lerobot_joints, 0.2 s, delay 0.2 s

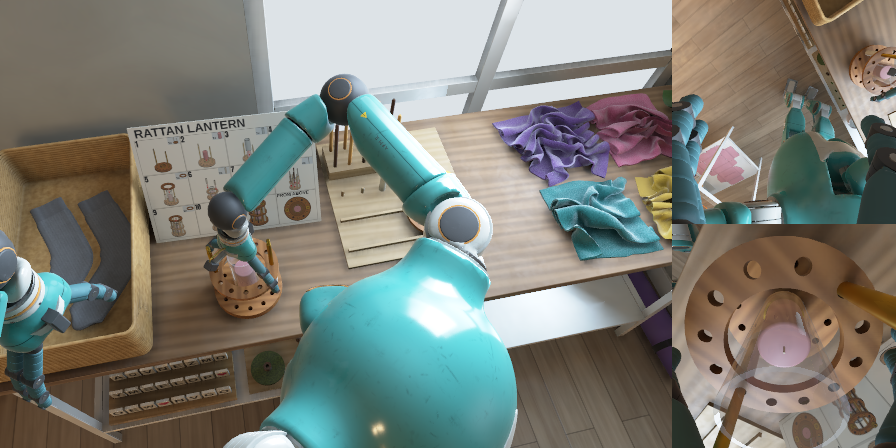R joints 103 43 -96 108 91 -68 82, 403 -56 113, 0 -1 -100, 100 5 0, 126, tips 0 -92 135, 12 89 137, -12 89 137. L joints 129 87 -70 107 -51 115 -15, 327 273 496, 0 -1 -100, 27 -96 1, 126, tips 0 75 145, 12 -74 147, -12 -74 147. Torso joints 470. Base. Camera -57 245 1162, 30 -42 -85, -78 -63 4
{"right_j1.pos": 102.7, "right_j2.pos": 42.9, "right_j3.pos": -96.0, "right_j4.pos": 107.7, "right_j5.pos": 91.5, "right_j6.pos": -68.4, "right_j7.pos": 82.3, "right_grip.pos": 100, "right_thumb_x.pos": 0.0, "right_thumb_y.pos": -91.9, "right_thumb_z.pos": 134.8, "right_index_x.pos": 11.5, "right_index_y.pos": 89.1, "right_index_z.pos": 136.7, "right_middle_x.pos": -11.5, "right_middle_y.pos": 89.3, "right_middle_z.pos": 136.8, "left_j1.pos": 128.7, "left_j2.pos": 87.2, "left_j3.pos": -70.1, "left_j4.pos": 107.3, "left_j5.pos": -50.6, "left_j6.pos": 114.9, "left_j7.pos": -15.5, "left_grip.pos": 100, "left_thumb_x.pos": 0.0, "left_thumb_y.pos": 75.1, "left_thumb_z.pos": 145.4, "left_index_x.pos": 11.5, "left_index_y.pos": -74.1, "left_index_z.pos": 146.5, "left_middle_x.pos": -11.5, "left_middle_y.pos": -74.1, "left_middle_z.pos": 146.5, "t1.pos": 470.3, "forward.pos": 0.0, "left.pos": 0.0, "turn_left.pos": 0.0}

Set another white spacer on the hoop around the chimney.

{"right_j1.pos": 103.3, "right_j2.pos": 43.3, "right_j3.pos": -95.5, "right_j4.pos": 108.0, "right_j5.pos": 92.2, "right_j6.pos": -69.0, "right_j7.pos": 82.2, "right_grip.pos": 100, "right_thumb_x.pos": 0.0, "right_thumb_y.pos": -92.9, "right_thumb_z.pos": 134.0, "right_index_x.pos": 11.5, "right_index_y.pos": 91.0, "right_index_z.pos": 135.8, "right_middle_x.pos": -11.5, "right_middle_y.pos": 90.2, "right_middle_z.pos": 136.1, "left_j1.pos": 128.7, "left_j2.pos": 87.2, "left_j3.pos": -70.1, "left_j4.pos": 107.3, "left_j5.pos": -50.6, "left_j6.pos": 114.9, "left_j7.pos": -15.4, "left_grip.pos": 100, "left_thumb_x.pos": 0.0, "left_thumb_y.pos": 75.1, "left_thumb_z.pos": 145.4, "left_index_x.pos": 11.5, "left_index_y.pos": -74.1, "left_index_z.pos": 146.5, "left_middle_x.pos": -11.5, "left_middle_y.pos": -74.1, "left_middle_z.pos": 146.5, "t1.pos": 470.4, "forward.pos": 0.0, "left.pos": 0.0, "turn_left.pos": 0.0}
